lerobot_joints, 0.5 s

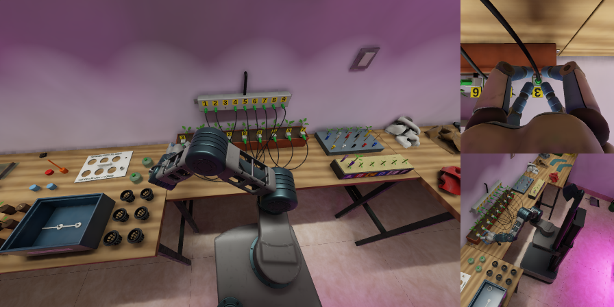R joints 11 -87 44 97 56 14 7, 591 329 104, 82 -4 -58, 44 69 58, 28, tips 0 -23 157, 24 0 158, 0 24 158, -24 0 157. Torso joints 536. Base. Head -8 50. Camera 16 153 724, 64 -9 -77, -14 -99 0
{"j1.pos": 10.6, "j2.pos": -86.7, "j3.pos": 44.1, "j4.pos": 97.1, "j5.pos": 55.6, "j6.pos": 13.7, "j7.pos": 6.9, "grip.pos": 18, "thumb_x.pos": 0.0, "thumb_y.pos": -23.3, "thumb_z.pos": 156.9, "index_x.pos": 24.1, "index_y.pos": 0.0, "index_z.pos": 157.5, "middle_x.pos": 0.0, "middle_y.pos": 24.1, "middle_z.pos": 157.6, "ring_x.pos": -23.8, "ring_y.pos": 0.0, "ring_z.pos": 157.2, "t1.pos": 535.9, "forward.pos": 0.0, "left.pos": 0.0, "turn_left.pos": 0.0, "pan.pos": -8.1, "tilt.pos": 49.9}

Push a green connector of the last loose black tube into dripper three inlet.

{"j1.pos": 10.6, "j2.pos": -86.7, "j3.pos": 44.1, "j4.pos": 97.1, "j5.pos": 55.6, "j6.pos": 13.7, "j7.pos": 6.9, "grip.pos": 6, "thumb_x.pos": 0.0, "thumb_y.pos": -14.2, "thumb_z.pos": 157.8, "index_x.pos": 14.3, "index_y.pos": 0.0, "index_z.pos": 157.6, "middle_x.pos": 0.0, "middle_y.pos": 16.1, "middle_z.pos": 157.8, "ring_x.pos": -13.6, "ring_y.pos": 0.0, "ring_z.pos": 157.8, "t1.pos": 535.9, "forward.pos": 0.0, "left.pos": 0.0, "turn_left.pos": 0.0, "pan.pos": -8.1, "tilt.pos": 49.9}
